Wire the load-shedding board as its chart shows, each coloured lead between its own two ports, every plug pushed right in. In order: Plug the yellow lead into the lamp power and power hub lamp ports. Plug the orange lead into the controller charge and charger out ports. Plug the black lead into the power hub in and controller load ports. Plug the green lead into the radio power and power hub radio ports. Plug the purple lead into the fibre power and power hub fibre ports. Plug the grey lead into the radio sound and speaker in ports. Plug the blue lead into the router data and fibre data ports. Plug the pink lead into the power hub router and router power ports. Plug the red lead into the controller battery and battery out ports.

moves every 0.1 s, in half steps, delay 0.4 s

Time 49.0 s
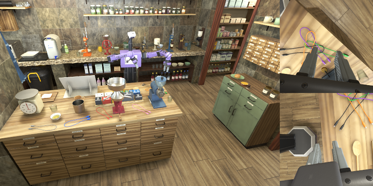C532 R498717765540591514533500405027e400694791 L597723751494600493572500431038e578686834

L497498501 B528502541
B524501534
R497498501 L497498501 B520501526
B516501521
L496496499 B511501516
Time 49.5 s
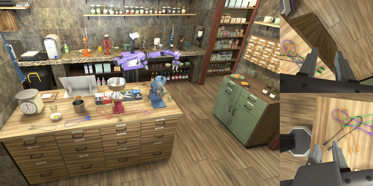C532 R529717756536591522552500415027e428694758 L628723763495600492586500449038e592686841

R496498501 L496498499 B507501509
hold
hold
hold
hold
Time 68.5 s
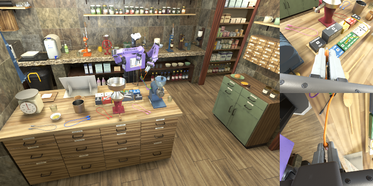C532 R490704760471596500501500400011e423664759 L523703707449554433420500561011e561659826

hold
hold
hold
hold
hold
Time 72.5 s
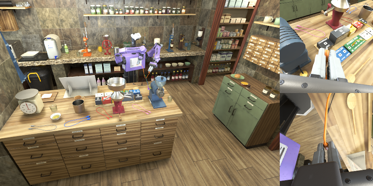C532 R495706765469595500499500400011e429662761 L532705707453551428416500555011e565660828

R467590525 L463592526
R452580521500502500500 L447582521497500501500
R432556510501504503500 L427556511
R415534498501506503500 L411532502495502503500
R405512489501506504500 L401510494495504503500
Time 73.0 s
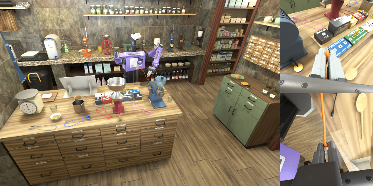C532 R492724770469595500499500400011e428672752 L529724712452551429417500556011e572665828

R398502485501506504500 L396502491494504505500
R398496485501506504500 L396496491494504505500
R398494483501506504500 L397496489494502505500
R400492484500508506500 L397494489492504504500
R400492484500508506500 L397494489492504504500
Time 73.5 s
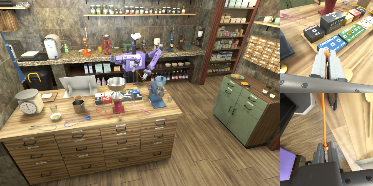C532 R479733771468595502496500400011e415679749 L515733714451549428417500556011e574671823

R402492484500508506500 L400496490492504506500
R409492484500506506500 L407494490
R416494486500506506500 L415496490494502506500
R426494487500506506500 L425494491494502506500
R436494490500508506500 L435498492492504506500
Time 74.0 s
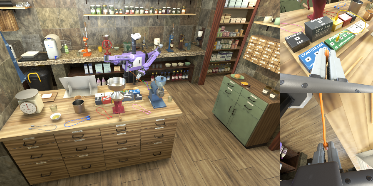C532 R459733768466594504491501400011e394682755 L494732711448544427419500559011e566674815

R449494490500508506500 L445496493492504504500e479526479
R466496494 L463498497e486518485
Le492508493
hold
L500498500499500502500
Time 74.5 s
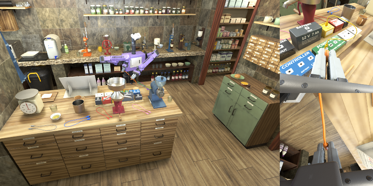C532 R440732764463593506486500401011e378688764 L475732709444539426420500560011e559680808

R500498500
hold
hold
B500500495
B500500482
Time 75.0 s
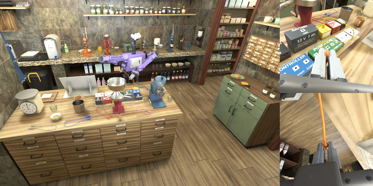C532 R437731764462592506484500401011e375689767 L472731709443537426421500561011e557682807

R499500502 B500500464
L496500501 B500500449
R493500502 B500500440
B500500438
L497500501 B500500444
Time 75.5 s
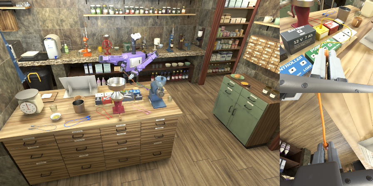C532 R435731765462592508481500402011e373689769 L467731709440536428423499564011e556682805

B500500457
L504500501 B500500475
R504500499 L506500500
R505500497 L507500498
hold
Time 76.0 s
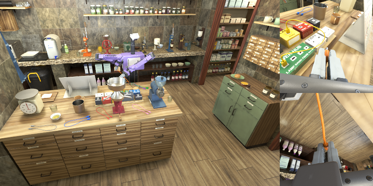C532 R415731776465592516461500408011e357690792 L435731714427537442438500578011e544682789

hold
hold
hold
hold
R503492499 L503492499
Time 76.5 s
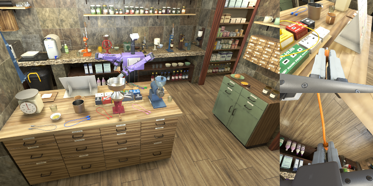C532 R414731777465592517458500409011e355689797 L432731715425536444440500580011e541683786

R501482498 L501482498
R501470496 L501470496
R502460494 L502460494
R503442490 L505444491
R507426485 L508428488
R515414479497500495500 L518414483498498499500
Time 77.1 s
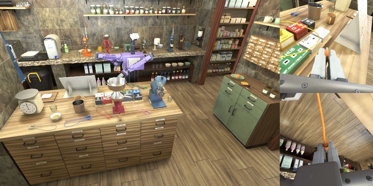C532 R414730777465592517458500409011e355689797 L432730714425536444440500580011e541682786

R524408476493500487500 L529408480498496499500
R532412472491498482500 L543408478497494501500
R535418469490498478500 L549414478499494502500
R532428470490498478500 L549422478499492502500
R530438472491498476500 L546432479497492501500
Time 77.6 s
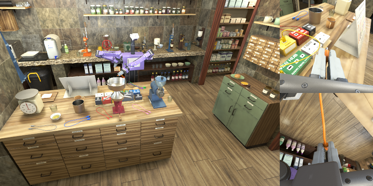C532 R414720775465592517458500409011e358680799 L433721713425536444440500580011e538672791

R526450479491498476500 L539442481497492503500
R518462483490498478500 L532450485497492503500
R512476489492500485500 L522466490
hold
R503494499
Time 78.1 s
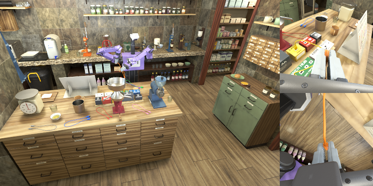C532 R421702768478597510459500409011e361674799 L443702708428535441437500577011e537661800

hold
hold
hold
hold
hold
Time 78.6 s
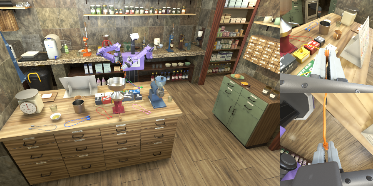C532 R423697766488599505460500409011e361675798 L447696706429533438434500575011e538659803

hold
hold
hold
L500500500
hold
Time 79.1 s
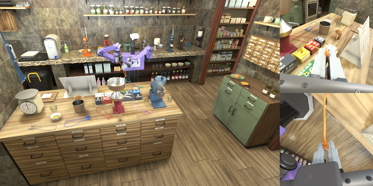C532 R424697766488599505459500409011e361675798 L447696706429533438434500575011e538659803

hold
hold
hold
hold
hold
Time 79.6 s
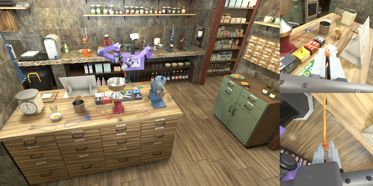C532 R424697766488599505459500409011e361675798 L447696706429533438434500575011e538659803

hold
R508498500 L508496500
R516494501 L518494502
R529490501 L535488502
R540486498 L551484503
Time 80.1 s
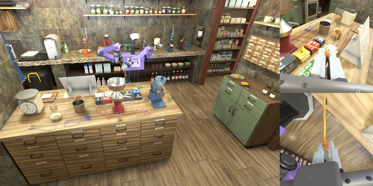C532 R424697766488599505459500409011e361675798 L447696706429533438434500575011e538659803

R559480491499498497500 L573480502
R576476484 L593478498500498500500
R591474476499498491500 L609476494503494499500
R599472470496498486500 L618476493503490499500
R601472466493496481500 L619476493503488497500
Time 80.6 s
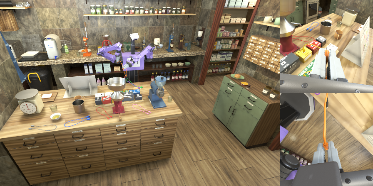C532 R428695766488599505459500409011e364673796 L452694706429533438434500575011e541658804

R601472466492496479500 L620476491503486497500
R599472466490496478500 L618476491503484497500
R599472464490496478500 L620476491503484497500
R600474462490496478500 L620476491503484497500
R602474463491496476500 L623476490505484497500e522488538
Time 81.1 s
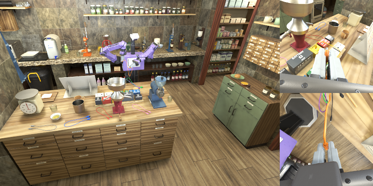C532 R447690760495600503461500408011e376668786 L475689705433534434430500571011e552654811

R602472463491496476500 L621476489505484497500e520490536
R600472462491496476500 L621476489505484497500e518492531
R600472462491496476500 L620476491503484497500e514492529
R600474462493496477500 L620478491504482495500e513494525
R600472462491494476500 L620476491503482497500e512494523
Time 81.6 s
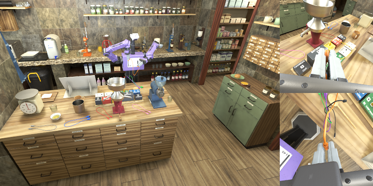C532 R467684753509600497464500407011e389667777 L499684703441537428423500563011e558651820

R600472462491496476500 L620476491503482497500e510496516
R598472461491496476500 L620476491505482497500e508498513
R598472461491496476500 L618476491505482497500e508500507
R598472461491496476500 L618478491505482497500e508502502
R598472461491494474500 L618476491505482497500
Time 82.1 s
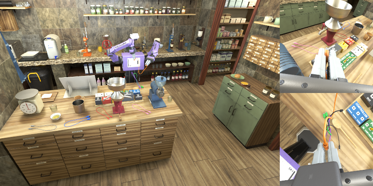C532 R485679746523597493467501406011e403667772 L521680701450540423416500555011e562649826

R598474461491494474500 L620476491505482497500
R598474461492494472500 L618476491505482497500
R595472463490496472500 L618478491505480497500
R595472463491496470500 L616478490505478497500
R591474463489496469500 L616476492505478497500
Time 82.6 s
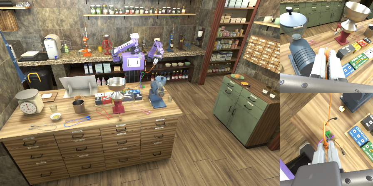C532 R507673738540591488470501404011e417668769 L548675699461544419410500543011e564650827

R586474466491494468500 L612478491505476497500
R577478468491494470500 L603480492505476497500
R567480473491494470500 L590482493505476497500
R553484477491496470500 L573484494505478497500
R539484483492496472500 L558486495505478497500
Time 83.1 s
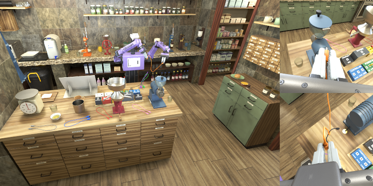C532 R527668730557581485474501403011e432670769 L573671697474548416405499530011e565651824

R523488488494498479500 L534490498
L517494499
L504498501500496500500
hold
hold
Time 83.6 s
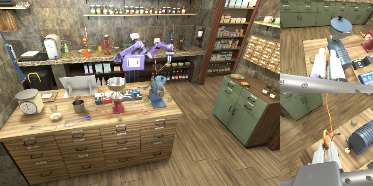C532 R539665726571568484478500403011e438675769 L589668695486551415401500516011e565654819

hold
hold
hold
L500498500
hold
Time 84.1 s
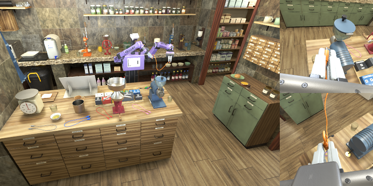C532 R540665725575564483478500402011e438676767 L591667695490551415401500512011e564654818

hold
L500500500
hold
hold
hold
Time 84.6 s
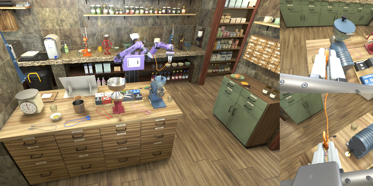C532 R540665725575564483478500402011e438676767 L591667695490551415401500512011e564654818

hold
hold
hold
hold
hold
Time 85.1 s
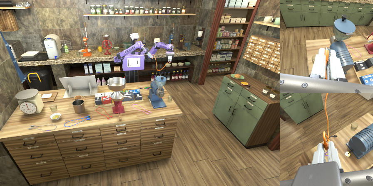C532 R540665725575564483478500402011e438676767 L591667695490551415401500512011e564654818

hold
hold
R499496510501498498500 L504496508
R498492520501496498500 L510490514
R497484537499492496500 L521480527
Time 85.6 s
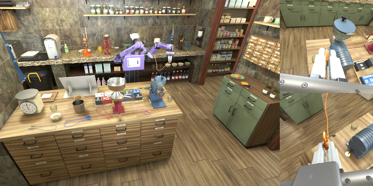C532 R540665725575564483478500402011e438676767 L591667695490551415401500512011e564654818

R495476555498490493500 L527472540
R494470572499486491500 L536464553502502501500
R491466583499484489500 L542458561
R488464591499484489500 L546456569503504499500
R486462592499484489500 L544458573504506499500
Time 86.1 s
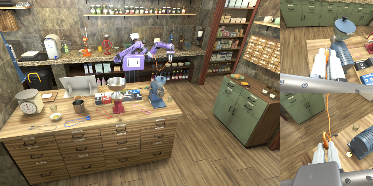C532 R540663728576563485480500402011e436676767 L593665698490551415401500512011e565654820

R482466591499484489500 L541460576507508498500
R481470586500484492500 L536464574509510499500
R479476573500486494500 L528472572511512499500
R477484560501488496500 L516482564511516497500
R473496540501492498500 L504496556514520496500
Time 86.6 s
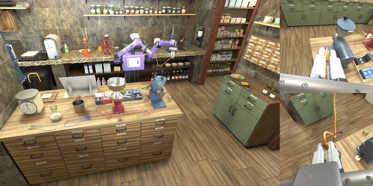C532 R538656745582557492490500400011e429676765 L601657710488553416401500514011e569652827

R471508520501496503500 L488508546516524495500
R467520498500500506500 L472522537521526494500
R464530480501502511500 L458536529523530495500
R461542463500506513500 L445550521523532493500
R457552451502508515500 L437560514524534491500
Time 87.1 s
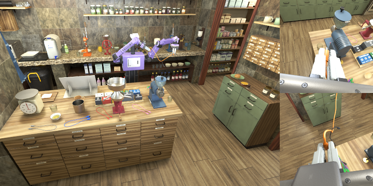C532 R533653758584554499499500400011e424677764 L606653724481559422403500524011e573653832

R454564440501512517500 L426570508524536489500
R450572432502512520500 L420578507523538488500
R445580428502512521500 L415586505523540486500
R442586425501512523500 L414590507521540486500
R439594427501512523500 L414596507519540485500
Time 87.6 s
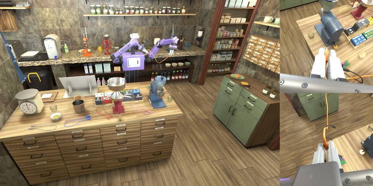C532 R527659754580560497496500400011e418679762 L598660729470570435409500542011e574653831

R436598430503512524500 L414600509517538486500
R432602435504510522500 L415602511515538486500
R429606440504510522500 L418602514513538485500
R427608444504508522500 L422602515512536487500
R428608450504506520500 L424602516510534488500
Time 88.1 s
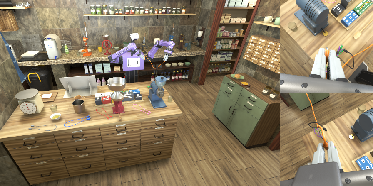C532 R515677738569572491487500401011e409683760 L579680730463583458426500567011e570652830

R428606455504506520500 L430600516510532488500
R430602457505504518500 L434596517507532490500e492500487
R432598462503504518500 L438590516505530489500e493502487
R435592467503502516500 L442586518505528491500
R441584473502502515500 L449578516502524492500
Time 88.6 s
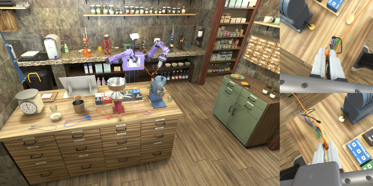C532 R502697727558580489481500402011e400690760 L564699732462589474443500582011e566650829

R446578477502502513500 L455570515502522494500
R455566482503502511500 L462558513502518494500
R463554484503502509500 L469548511501514496500
R472540489502500507500 L479536508501510496500
R482528492 L486526506501508498500
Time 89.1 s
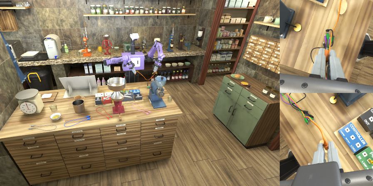C532 R488717719548587490479500402011e391697761 L552717736464592485462500592011e564651826

R490516497499500504500
R496506499
hold
L499500502
hold
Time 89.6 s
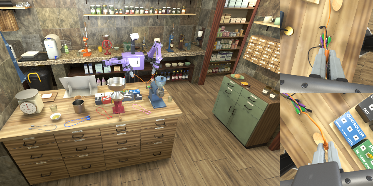C532 R481728716543590491478501402011e387700762 L545727738466594490472500596011e563651823

hold
hold
hold
hold
hold
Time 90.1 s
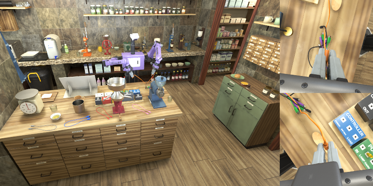C532 R480728716542590490478500402011e387700762 L545728738466594490472500596011e563651823

hold
hold
hold
hold
R522504490500498494500
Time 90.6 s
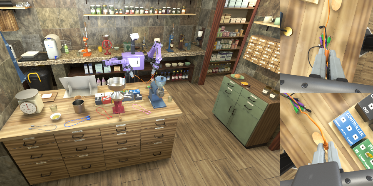C532 R480728716542590490478500402011e387700762 L545728738466593490472500596011e563651823

R546510481499498489500
R575518467498496485500
R594522460497496484500
R607526454495496482500
R615530454496496480500
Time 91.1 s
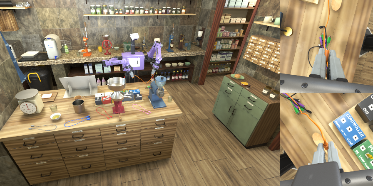C532 R482729715543590491479500402011e387700761 L545728738466594490472500596011e563651823

R618532459496496480500
R618534464494496479500
R611532474495498482500
R603528484495498482500
R590522493497498484500
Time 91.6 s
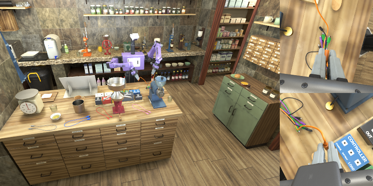C532 R501734707553584491482501402011e401705756 L545728738466594490472500596011e563651823

R574518498497498484500
R548512500497498489500
R525506501
hold
R502500501
